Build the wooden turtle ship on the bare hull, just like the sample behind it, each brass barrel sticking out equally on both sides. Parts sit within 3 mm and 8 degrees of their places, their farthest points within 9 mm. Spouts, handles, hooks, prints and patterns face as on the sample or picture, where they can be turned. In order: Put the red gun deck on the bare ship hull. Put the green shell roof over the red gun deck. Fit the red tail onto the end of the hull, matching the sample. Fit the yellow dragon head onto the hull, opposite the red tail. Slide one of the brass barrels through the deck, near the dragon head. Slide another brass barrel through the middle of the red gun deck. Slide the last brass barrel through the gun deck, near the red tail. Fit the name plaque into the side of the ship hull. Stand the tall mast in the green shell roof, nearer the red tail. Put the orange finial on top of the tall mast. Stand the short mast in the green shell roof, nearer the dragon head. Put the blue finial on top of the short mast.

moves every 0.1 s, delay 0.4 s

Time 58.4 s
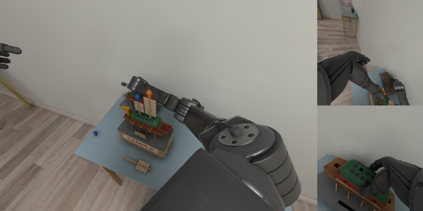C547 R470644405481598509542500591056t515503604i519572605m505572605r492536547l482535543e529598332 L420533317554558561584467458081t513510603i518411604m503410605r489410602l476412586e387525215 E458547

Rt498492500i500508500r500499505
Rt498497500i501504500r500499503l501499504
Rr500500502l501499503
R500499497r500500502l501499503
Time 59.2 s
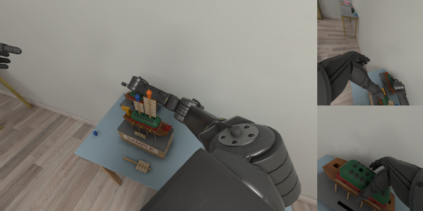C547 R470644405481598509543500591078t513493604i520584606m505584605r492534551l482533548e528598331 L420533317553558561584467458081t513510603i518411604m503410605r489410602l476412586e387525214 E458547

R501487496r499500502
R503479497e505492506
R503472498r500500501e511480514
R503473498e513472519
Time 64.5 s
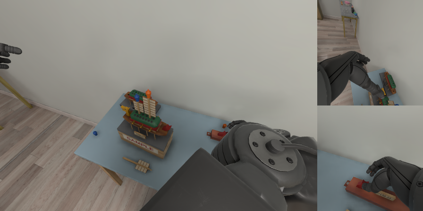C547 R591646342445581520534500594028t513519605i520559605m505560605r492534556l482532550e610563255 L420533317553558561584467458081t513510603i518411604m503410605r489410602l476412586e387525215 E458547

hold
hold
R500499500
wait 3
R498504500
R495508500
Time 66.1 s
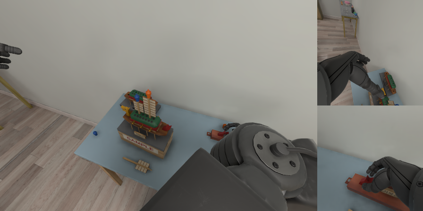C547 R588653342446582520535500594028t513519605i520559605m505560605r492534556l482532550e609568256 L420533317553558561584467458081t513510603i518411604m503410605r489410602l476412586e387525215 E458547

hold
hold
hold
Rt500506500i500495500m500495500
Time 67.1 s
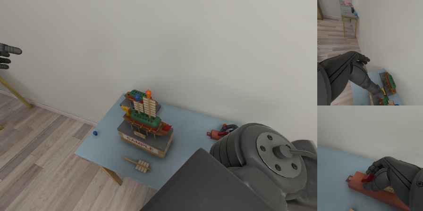C547 R586657343447582520535500594023t513522605i520557605m505557605r492534556l482532550e608572257 L420533317553558561584467458081t513510603i518411604m503410605r489410602l476412586e387525215 E458547

Rt500503499i500498499m500499499
Rt500507497i499497498m500498498r500500499l500500499
Rt501512496i498496498m500496498r500500497l500500498
Rt501514495i498494498m500495498l501500498
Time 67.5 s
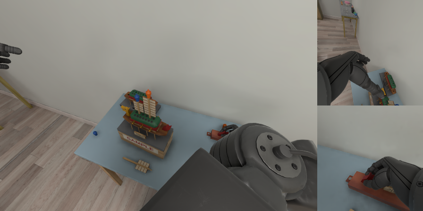C547 R586657343447582520535500594010t513528605i520551606m505551605r492534556l482532550e608572257 L420533317553558561584467458081t513510603i518411604m503410605r489410602l476412586e387525215 E458547

Ri499494498r500500497l501500498
Rt501512496m499494498l501500498
Ri499493498r500500498
Rr500500498l500500498
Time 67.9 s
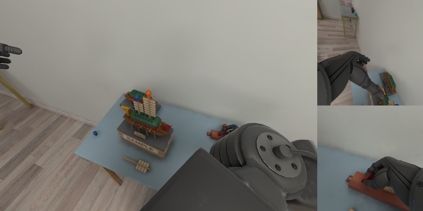C547 R586657343447582520535500594008t513529605i520550605m505550605r492534555l482532549e608572257 L420533317553558561584467458081t513510603i518411604m503410605r489410602l476412586e387525215 E458547

hold
Rm500494497r500500498l500500498
hold
R500498499
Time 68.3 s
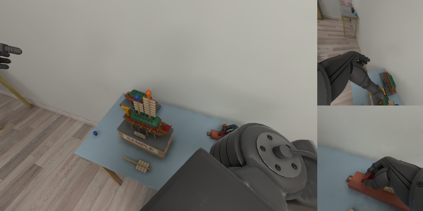C547 R586657343447582520535500594008t513530604i520550605m505550605r492534552l483533547e608572257 L420533317553558561584467458081t513510603i518411604m503410605r489410602l476412586e387525215 E458547

R500495499r500501498l500501499
R500491499
R500487499
R499484499
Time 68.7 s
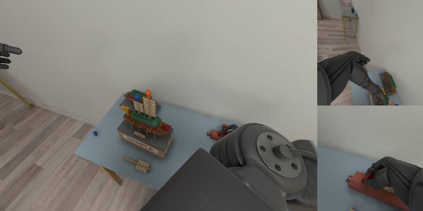C547 R586657343447582520535500594008t513530604i520550606m505550605r492533550l482533545e608572257 L420533317553558561584467458081t513510603i518411604m503410605r489410602l476412586e387525215 E458547

R499483499r499501499l500501499
R500484499
R500488499
hold
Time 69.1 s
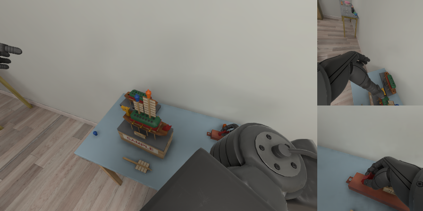C547 R586655343447582520535500594008t513530604i520550605m505550605r492534548l482533544e609570257 L420533317553558561584467458081t513510603i518411604m503410605r489410602l476412586e387525215 E458547

hold
hold
hold
hold
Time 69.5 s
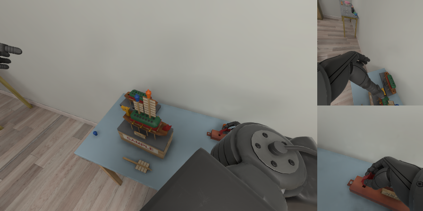C547 R586650343447582520535500594008t513530604i520550605m505550605r491535547l482534543e610566257 L420533317553558561584467458081t513510603i518411604m503410605r489410602l476412586e387525215 E458547

hold
Re499503496
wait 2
R496496503499498501500e501498504
R492491507497496502500e504489515
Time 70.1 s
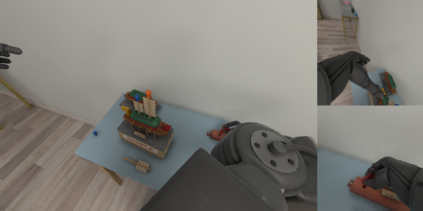C547 R586649343447582520535500594008t513530604i520550605m505550605r491535547l482534543e610565257 L420533317553558561584467458081t513510603i518411604m503410605r489410602l476412586e387525215 E458547

R485483515493493503500e506478531
R479476522490491503500
R470470530488488504500
R463467535487486504500
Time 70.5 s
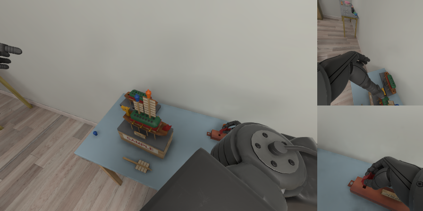C547 R586649344446582519534501594008t513530604i520550605m505550605r491535547l482534543e610566257 L420533317553558561584467458081t513510603i518411604m503410605r489410602l476412586e387525215 E458547

R457466537487486503500
R453467537488487501500
R449470536491489500500
R447473535493491499500
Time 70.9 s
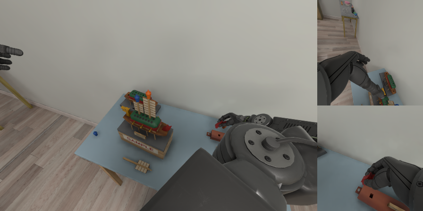C547 R579642351442581504524512596008t513530604i520550605m505550605r491535547l482534543e612557269 L420534317553558561584467458081t513510603i518411604m503410605r489410602l476412586e386525215 E458547

R445476533495493498500
R444479532497495496500
R442481530500497495500
R440484529502500495500
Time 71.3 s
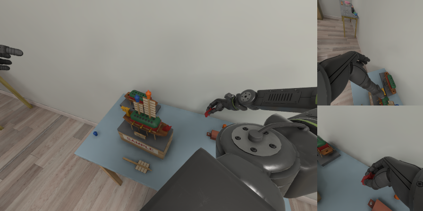C547 R564631363442580485510525596007t513530604i520550605m505550605r491535547l482534543e608545290 L420534317553558561584467458081t513510603i518411604m503410605r489410602l476412586e387525215 E458547

R438486527504503496500
R438488526505505496500
R439490526508508497500
R439493525510511497500
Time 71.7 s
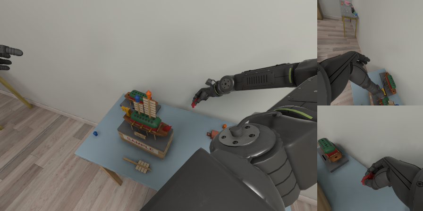C547 R546625374447582478505529596007t513530604i520550605m505550605r491535547l482534543e600538307 L420534317553558561584467458081t513510603i518411604m503410605r489410602l476412586e387525214 E458547

R439497524512515499500
R439503522513518500500
R441511517514519503500
R445519512514520504500
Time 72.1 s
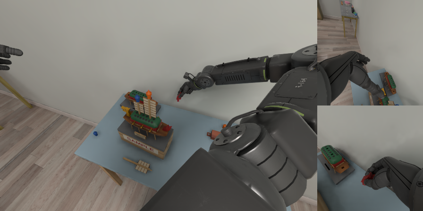C547 R526622382451586485511524596007t513530604i520550605m505550605r491535547l482534543e593542318 L420534317553558561584467458081t513510603i518411604m503410605r489410602l476412586e387525214 E458547

R453528506514519505500
R462535502513517504500
R474537498511512503500
R484535497507508502500
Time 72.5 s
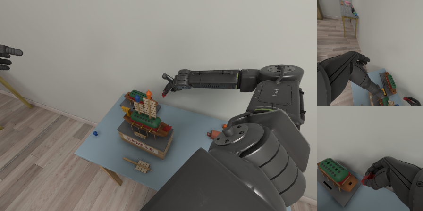C547 R506624390450586506530511595007t513530604i520550605m505550605r491535547l482534543e585560327 L420534317553558561584467458081t513510603i518411604m503410605r489410602l476412586e387525214 E458547

R493529497
R498523498
R500514498
hold
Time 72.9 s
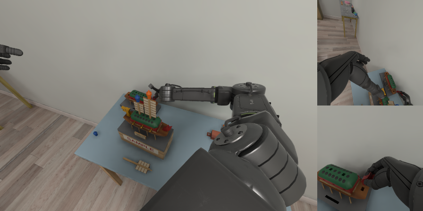C547 R494635392449582526546500589007t513530604i520550605m505550605r491535547l482534543e574579330 L420534317553558561584467458081t513510603i518411604m503410605r489410602l476412586e387525214 E458547

hold
hold
hold
R500500499
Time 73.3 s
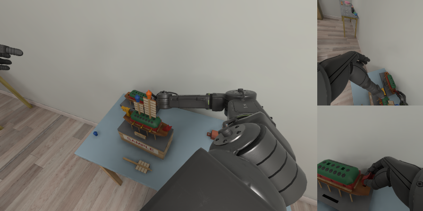C547 R493642392449581529548499588007t513530604i520550605m505550605r491535547l482534543e571585330 L420534317553558561584467458081t513510603i518411604m503410605r489410602l476412586e387525214 E458547

R500502499500500499500
R500503499
R500503499
R500503499
hold
R500501499
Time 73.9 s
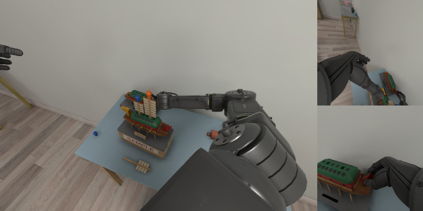C547 R493643392449581529548499588007t513530604i520550605m505550605r491535547l482534543e571585329 L420534317553558561584467458081t513510603i518411604m503410605r489410602l476412586e387525214 E458547

hold
hold
hold
R500500498t501511497r500501500l500501500
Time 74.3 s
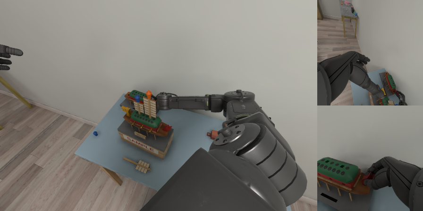C547 R493644392449581529548499588007t513530604i520550605m505550605r491535547l482534543e570586329 L420534317553558561584467458081t513510603i518411604m503410605r489410602l476412586e387525214 E458547

hold
R501500499
hold
R501500499
R500501499
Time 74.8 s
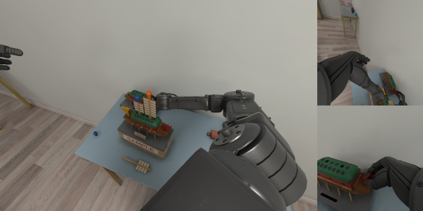C547 R493645392449581529548499588008t513529605i520550605m505550605r491535547l482535543e570586329 L420534317553558561584467458081t513510603i518411604m503410605r489410602l476412586e387525214 E458547

hold
hold
Rt501516494i499492497m500493497
Rt503529485i497485493m499487493r500500501l501499501
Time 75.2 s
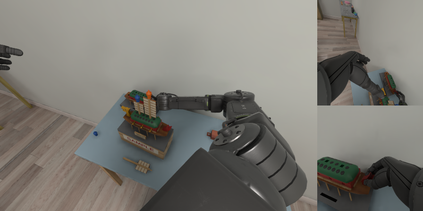C547 R493645392449581529548499588008t513529605i520549605m505550605r491536547l482535543e570586329 L420534317553558561584467458081t513510603i518411604m503410605r489410602l476412586e387525214 E458547

Rt506541472i496478488m499480488
Ri496477488m499479488
R500500499499500499500i497476487r500500499
R500499499m500479487l500501499
R500501499
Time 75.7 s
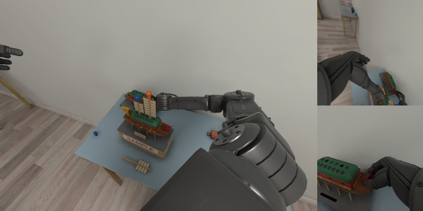C547 R493645392449581529548499588007t513530605i520549605m505550605r491536547l482535543e570587330 L420534317553558561584467458081t513510603i518411604m503410605r489410602l476412586e387525214 E458547

R500504499
R500507499
R500509499
R500511499e496504502
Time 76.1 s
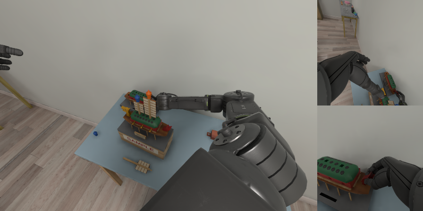C547 R493645392450582528548499588005t513531604i519550605m504550605r492536547l482535543e570587330 L420534317553558561584467458081t513510603i518411604m503410605r489410602l476412586e387525214 E458547

R499513500
R499513500
R499512500
R499510499
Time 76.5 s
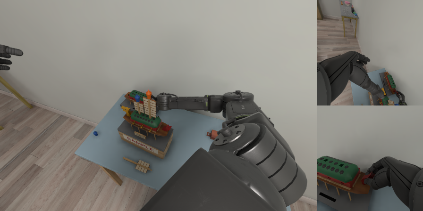C547 R493645393450582528548499588005t513531604i519550605m505550605r492536547l482535543e569587330 L420534317553558561584467458081t513510603i518411604m503410605r489410602l476412586e387525215 E458547

hold
Rt506540472i496477489
hold
hold
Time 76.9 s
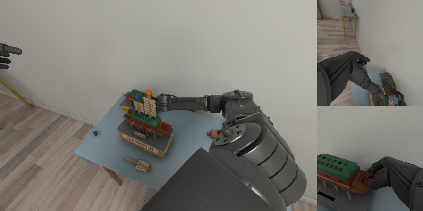C547 R493647393450582529548499588005t514531604i519549605m505549605r492536547l482535543e569587330 L420533317553558561584467458081t513510603i518411604m503410605r489410602l476412586e387525215 E458547

hold
R499506500
R499504500
R500502500
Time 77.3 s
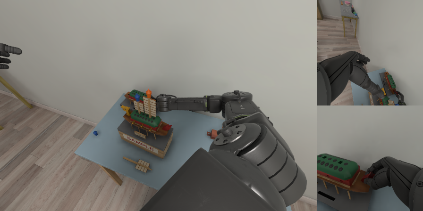C547 R493647393450582529548498588005t514532604i520550605m505550605r492536547l482535543e569587331 L420533317553558561584467458081t513510603i518411604m503410605r489410602l476412586e387525216 E458547

R500500500
R500500499499500500500
hold
R500501499
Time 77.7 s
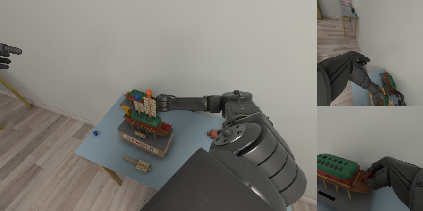C547 R493647393450582529548498588005t514532604i520550605m505549604r492536547l482535543e569587331 L420533317554558561584467458081t513510603i518411604m503410605r489410602l476412586e387525216 E458547

hold
hold
Rt502523489i498488495m500489495
Rt500499500i500499500m500499500
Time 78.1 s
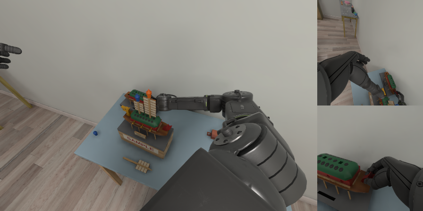C547 R493647393450582528548499588005t514531604i520550605m505549604r492536547l482535543e569587330 L420533317553558561584467458081t513510603i518411604m503410605r489410602l476412586e387525215 E458547

Ri500501500m500501500
Rt500499500i499502500m499501500
Rt500499500i500502500m500502500
Rt500498500i500503500m500503500
Rt499493500i500506500m500507500r500500502l500499503
Ri500504500r500499503
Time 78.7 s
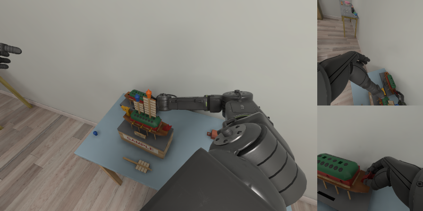C547 R493647392450582528548499588009t514529604i521551606m505550605r492536547l482535543e569587330 L420533317553558561584467458081t513510603i518411604m503410605r489410602l476412586e387525215 E458547

Rm500502500r500499506l501498505
Rt499499500r500499505l500499503
Rr500500503l500500502
Rr500500502l500500501
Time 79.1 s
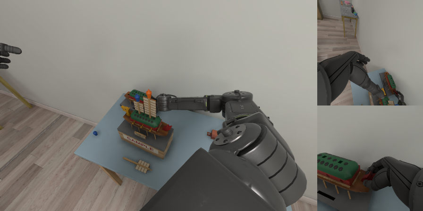C547 R493647392450582528548499588013t514527604i520554606m505553605r492536547l482535543e569587330 L420533317553558561584467458081t513510603i518411604m503410605r489410602l476412586e387525214 E458547

Rl500500501
Rl500500501
R501496498r500500501l500500501
R503490497
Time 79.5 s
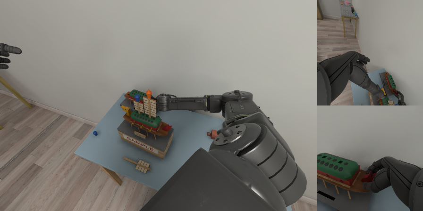C547 R493647392450582528548499588022t513522604i520557606m505557605r492534554l482534548e569587330 L420533317553558561584467458081t513510603i518411604m503410605r489410602l476412586e387525214 E458547

R507482494r500499501
R511473491500498499500
R516472486500494498500l501499501
R520477481500489495500
R523486476499484493500
R524493473499481492500
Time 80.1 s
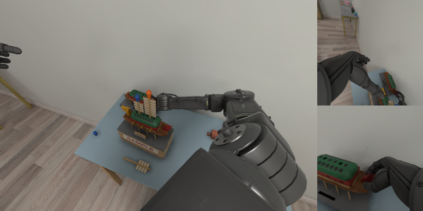C547 R494645392450582528548499588022t513522604i520557606m505557605r492534555l482533549e571585330 L420533317553558561584467458081t513510603i518411604m503410605r489410602l476412586e387525214 E458547

R524496472499479492500
R524498472499479491500
R524499472499478491500
R524499473499479491500
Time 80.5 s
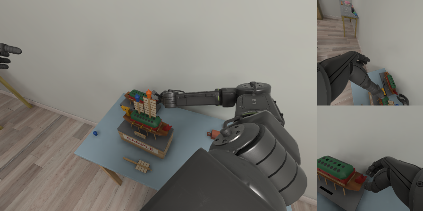C547 R500638386451584523539497592022t513522604i520557606m505557605r492533556l482533550e579576329 L420533317554558561584467458081t513510603i518411604m503410605r489410602l476412586e387525214 E458547

R523499472499478491500
R523499472499479491500
R523499472499479491500
R523499472499479492500
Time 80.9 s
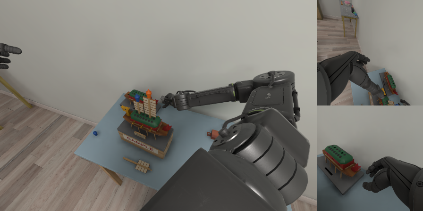C547 R508637377456589511516495599022t513522604i520557606m505557605r492533556l482533550e586563326 L420533317554558561584467458081t513510603i518411604m503410605r489410602l476412586e387525214 E458547

R522499474499480492500
R520499476499482493500
R517499480499485494500
R512499484499489495500
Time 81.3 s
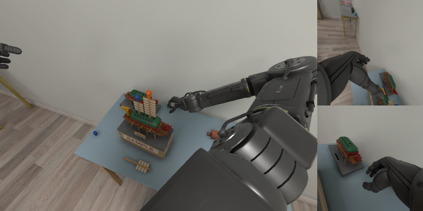C547 R516637368464593501491496600022t513522604i520557606m505557605r492533556l482533550e590552323 L420533317553558561584467458081t513510603i518411604m503410605r489410602l476412586e387525214 E458547

R508499489499493497500
R504499494500496498500
hold
hold
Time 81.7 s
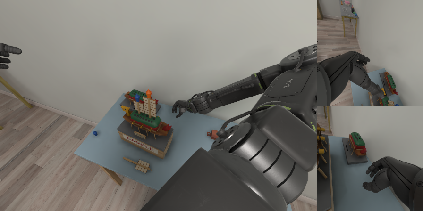C547 R523637361472596493470498595022t513522604i520557606m505557605r492533556l482533550e591543320 L420533317553558561584467458081t513510603i518411604m503410605r489410602l476412586e387525215 E458547

hold
hold
B500499496
B500499490
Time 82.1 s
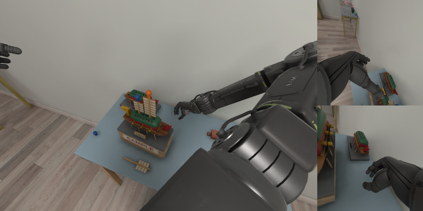C547 R525637358476597491464500593022t513522604i520557606m505557605r492533556l482533550e592541320 L420533317553558561584467458081t513510603i518411604m503410605r489410602l476412586e387525215 E458547

B500500484
B500500479
B500500474
B500499469
B500499465
